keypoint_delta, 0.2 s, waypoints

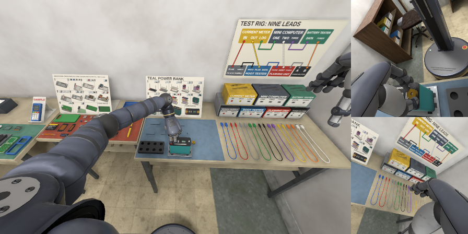R 316 180 223, 0 100 0, 34 0 94, 96, tips 15 -12 123, 21 106 124, 4 106 125, -13 107 122, -28 104 102. L -25 618 434, 0 100 0, -38 0 93, 15, tips 15 -32 124, 24 -61 125, 7 -62 125, -10 -43 56, -22 -42 51. Base. Camera 740, 0 71 70, 100 0 0

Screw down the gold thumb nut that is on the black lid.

R499500500 L501500500497500494503500507t500501500i500499500m500499500r500500500l500500500 B500500500
